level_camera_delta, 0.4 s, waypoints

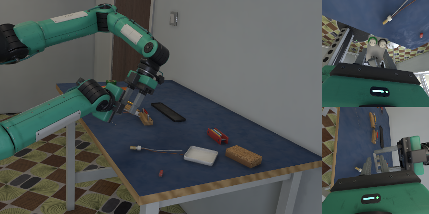R -103 356 1067, 29 41 86, 37 -88 30, 26. L -81 359 1081, -38 87 -31, 64 1 -77, 51. Camera 511, 3 31 95, 100 -9 0

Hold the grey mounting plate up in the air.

R500500500 L488491490500500500490
